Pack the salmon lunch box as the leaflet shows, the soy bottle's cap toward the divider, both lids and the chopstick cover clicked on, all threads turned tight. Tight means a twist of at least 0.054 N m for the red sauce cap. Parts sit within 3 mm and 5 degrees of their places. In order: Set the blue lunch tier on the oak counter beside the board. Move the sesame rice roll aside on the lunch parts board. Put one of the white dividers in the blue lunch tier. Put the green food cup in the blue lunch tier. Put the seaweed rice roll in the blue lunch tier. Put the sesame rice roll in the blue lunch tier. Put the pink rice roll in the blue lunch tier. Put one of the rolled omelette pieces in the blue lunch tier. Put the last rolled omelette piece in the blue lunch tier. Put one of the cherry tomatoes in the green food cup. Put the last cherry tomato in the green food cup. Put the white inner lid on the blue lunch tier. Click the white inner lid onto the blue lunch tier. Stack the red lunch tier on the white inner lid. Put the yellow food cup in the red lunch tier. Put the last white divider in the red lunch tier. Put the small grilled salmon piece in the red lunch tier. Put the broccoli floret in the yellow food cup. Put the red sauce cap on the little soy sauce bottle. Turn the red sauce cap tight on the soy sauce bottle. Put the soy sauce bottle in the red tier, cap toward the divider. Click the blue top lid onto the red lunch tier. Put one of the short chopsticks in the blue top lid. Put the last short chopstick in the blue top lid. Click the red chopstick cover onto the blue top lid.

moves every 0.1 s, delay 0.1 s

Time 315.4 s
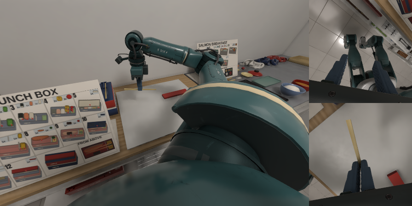C543 R477579361501600500481500598005e549543353 L415561220519596520566472570050e403531138 E447542

R454499505500453501500
R455499506500452501500
R455499506501452501500
R455499505501452501500
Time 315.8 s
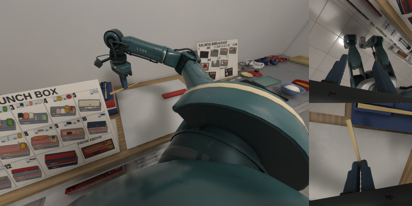C543 R457578364500600500421500561005e529544355 L415561220519596520566472570050e403531138 E447542

R455499505500452500500
R455499506500452500500
R456500505501453501500
R461509505501458501500
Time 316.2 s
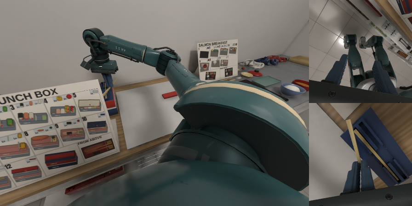C543 R439578365500600499400500503005e514543354 L415561220519596520566472570050e403531138 E447542

R468516504500466501500
R482513503500481501500
R494505501501493501500
hold
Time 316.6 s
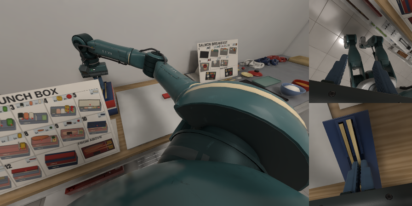C543 R428583366499600500407499463005e501543349 L415561220519596520566472570050e403531138 E447542

hold
hold
hold
R500504502500501500500
R499508502
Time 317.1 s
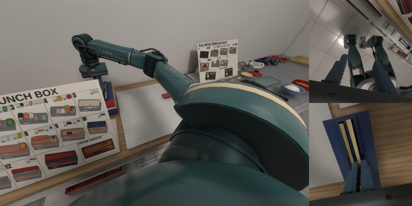C543 R428583367499600500407499463005e501543350 L415561220519596520566472570050e403531138 E447542

R498509501500501500500
R499508500500501500505
hold
R500502501500500500514
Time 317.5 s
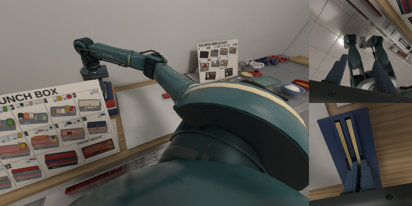C543 R428586367499600500407499464005e501544349 L415561220519596520566472570050e403531138 E447542

R500501501500500500505
hold
R502501501500500499496
hold
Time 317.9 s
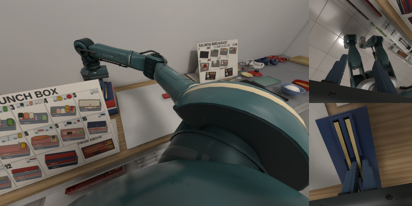C543 R428587367499600500407499464010e500544349 L415561220519596520566472570050e403531138 E447542

hold
R500500500500500500496
hold
hold
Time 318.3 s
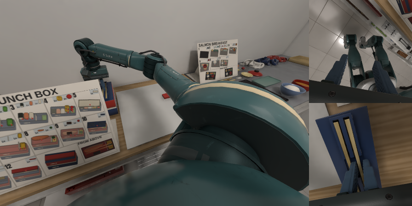C543 R428587367499600500407499464009e500544349 L415561220519596520566472570050e403531138 E447542

hold
R500492500
R503485500500501500500
R518483503500508500500
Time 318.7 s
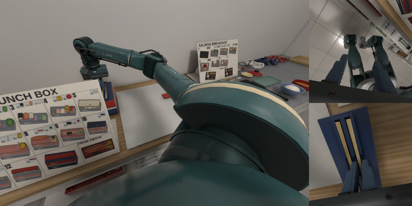C543 R428583367499600500406500465009e501543349 L415561220519596520566472570050e403531138 E447542

R535486508500516500500
R548492512499521500500
R553498512499524500540
R554500512500525500540
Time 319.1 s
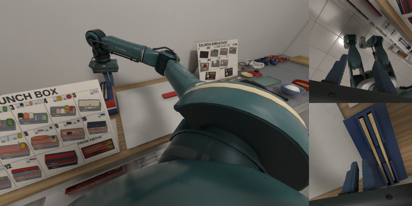C543 R447580372499600500400499493012e519543355 L415561220520596520566472570050e403531138 E447542

R554500512500524500540
R555500512499524499534
R555500512499525499500
R554500512500525500500
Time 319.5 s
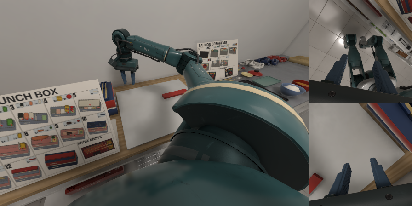C543 R471580377499600500405499530048e541544355 L415561220520596520566472570050e403531138 E447542

R554500512500524500500
R554500512499524499500
R554500512499524499500
R554500512500524500500
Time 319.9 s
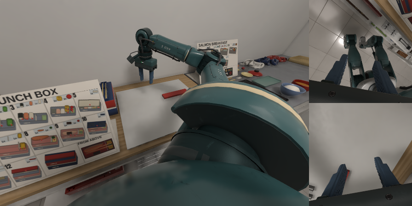C543 R494580382499600500422499562055e560543350 L415561220520596520566472570050e403531138 E447542

R555501512500525500500
R554503512500524500500
R552508512500523500500
R543522510499520499500
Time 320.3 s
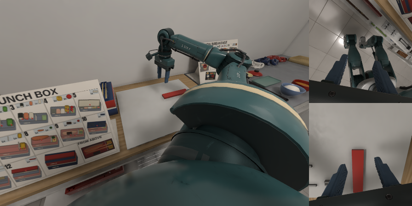C543 R518581388499600501449499586055e576541341 L415561220520596520566472570050e403531138 E447542

R533536508499515499500
R518547504500508500500
R507549502501504500500
R501532500
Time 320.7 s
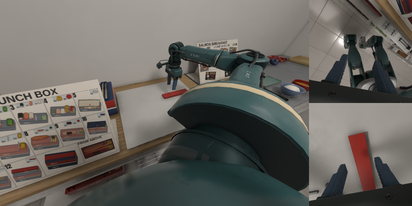C543 R527600390500600500463500593055e581540337 L415561220519596520566472570050e403531138 E447542

R500511500
hold
hold
R509504504e503503498
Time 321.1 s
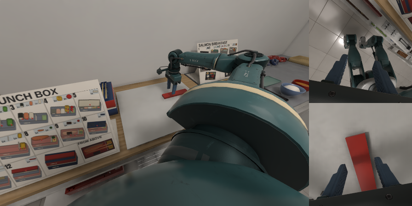C543 R527603390500600501463499593055e581540337 L415561220519596520566472570050e403531138 E447542

R519509508
R523511509
R521512508
R513515506
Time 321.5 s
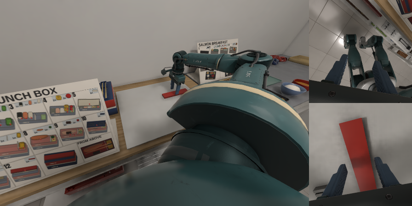C543 R536606393500600501463499593055e583539335 L415561220519596520566472570050e402531138 E447542

R506515502
R501510500
hold
hold
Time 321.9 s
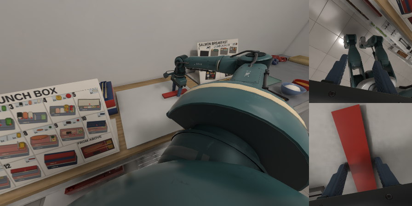C543 R537611394500600501463499593055e583539336 L415561220519596520566472570050e403531138 E447542

R500500500500500500460
R500500500500500500460
R500500500500500500460
R500500500500500500460
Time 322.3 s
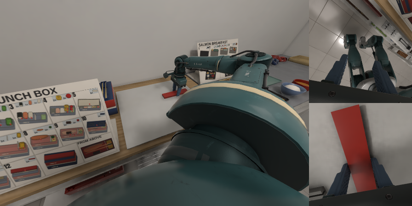C543 R537611394500600501463499593041e583539336 L415561220519596520566472570050e403531138 E447542

R500500500500500500490
R500500500500500500490
R500500500500500500490
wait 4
R500494500
R497487500500499500500
R483480498500493500500
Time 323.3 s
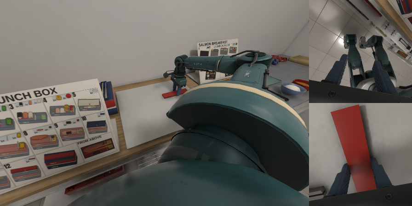C543 R537609394500600501463499593040e583539335 L415561220519596520566472570050e403531138 E447542

R466476496500486500500
R454479495500481500500
R449484495500479500500
R446487495500479500500e469507521
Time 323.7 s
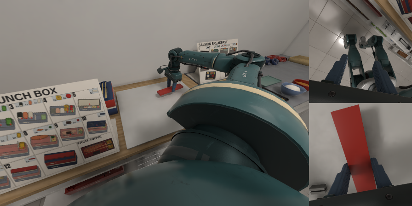C543 R521600392500600501444499583040e575542342 L415561220519596520566472570050e403531138 E447542

R446487495500479500500e466505522
R446487493500478500500e465503520
R448488492500478500500e464502518
R448487489500478500500
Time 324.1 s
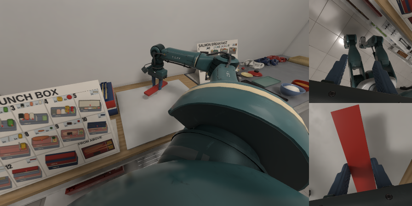C543 R498595389500600500420500560040e560545350 L415562220519596520566472570050e403531138 E447542

R448486486500478500500
R449486483500479501500
R450487481500479501500
R452487478501478500500
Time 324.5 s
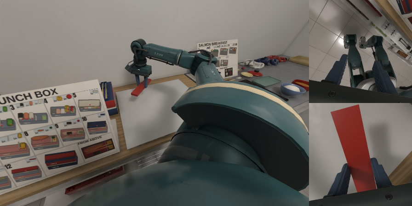C543 R476589383499600500405499531040e543544355 L415561220519596520566472570050e403531138 E447542

R452487476501478500500
R453486474500478501500
R454487472500478500500
R455487472500479500500
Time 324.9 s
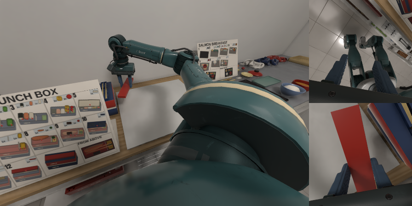C543 R455583372499600500400499498040e525543355 L415561220519596520566472570050e403531138 E447542

R455489472500479500500
R460498475500481501500
R467507480500485501500
R481508489500491500500
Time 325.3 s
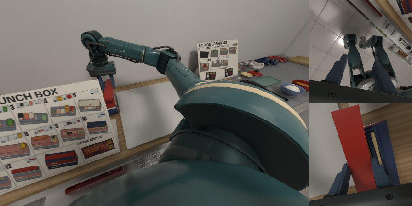C543 R437581361499600500405499469040e510542353 L415561220519596520566472570050e403531138 E447542

R494503496500497500500
hold
hold
R496499513498500503500
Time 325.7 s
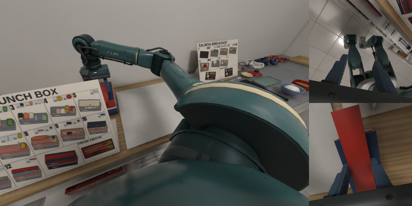C543 R434582359499600500407499464040e508542352 L415561220519596520566472570050e403531138 E447542

R492498524496500506500
R492500526495500507500
R494503520496500506500
R497504511
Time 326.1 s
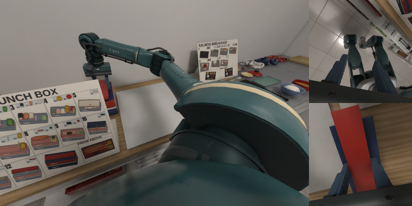C543 R431582367491599494407490464040e507543352 L415561220519596520566472570050e403531138 E447542

R499505504
hold
R500502500
R501501498
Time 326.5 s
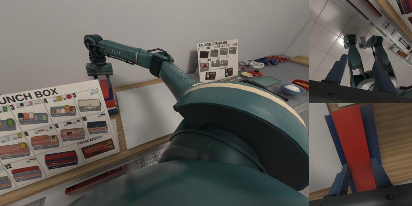C543 R430584369490599493407488464040e507543352 L415561220519596520566472570050e403531138 E447542

R501500497
R501500498501500500500
hold
R500501499501500501500
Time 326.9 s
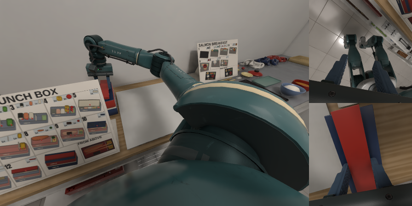C543 R431584369489599494407488464040e508544352 L415561220520596520566472570050e403531138 E447542

R500501498501500501500
R499500498
R497500497
R497500497501500497500
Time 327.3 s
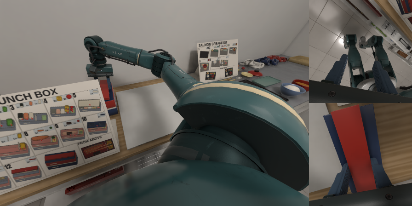C543 R430584369489599496407488464040e508544352 L415561220519596520566472570050e403531138 E447542

R498501498502499495500
R499502498502499493500
R500503499503500493500
R500506499502500495500
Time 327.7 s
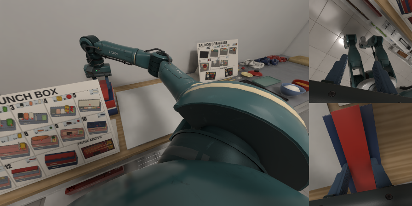C543 R430584368496600499407496464040e503542351 L415561220519596520566472570050e403531138 E447542

R500509499
R500511499
R500512499
hold
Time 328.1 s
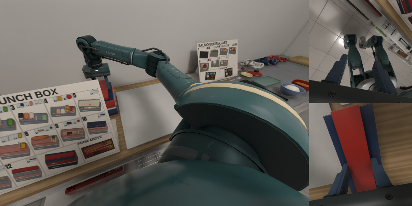C543 R429584369497600500407497464041e503542351 L415561220519596520566472570050e402531138 E447542

hold
R500504499
R500498499500500499500
R502496499499500505500
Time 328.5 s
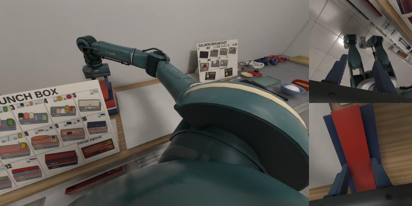C543 R430584368498600500407498464040e503542350 L415561220519596520566472570050e403531138 E447542

R504494499498500510500
R504497499498500508500
R501502500
R499504500
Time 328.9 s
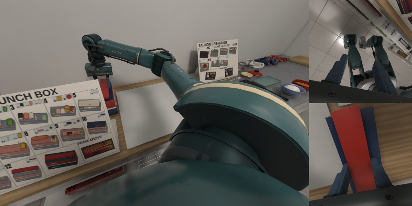C543 R431583368488599498408488464040e509544353 L415561220519596520566472570050e402531138 E447542

hold
R499500502
R499500504
R499501503
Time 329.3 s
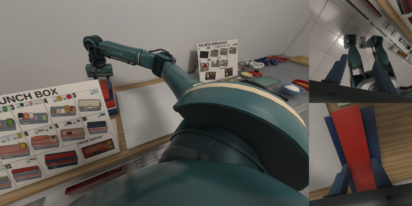C543 R430584369488599498408488463040e509544352 L415561220519596520566472570050e403531138 E447542

R499501502499500500500
R500501501498500500500
R500501500
R498501499
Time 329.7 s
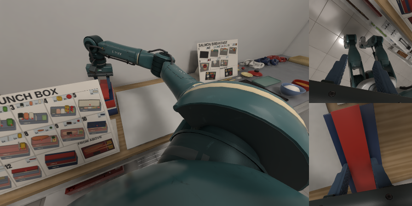C543 R430584369488599496408488464040e508544352 L415561220519596520566472570050e403531138 E447542

R496501498500500499500
R497501498501500497500
R499500499502500495500
R499501500502500494500
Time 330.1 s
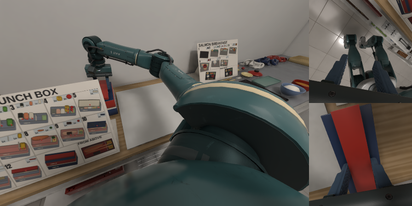C543 R429585369491600497407491464040e505543351 L415561220519596520566472570050e403531138 E447542

R500502500502500493500
R500504500502500495500
R500505500
R500505500
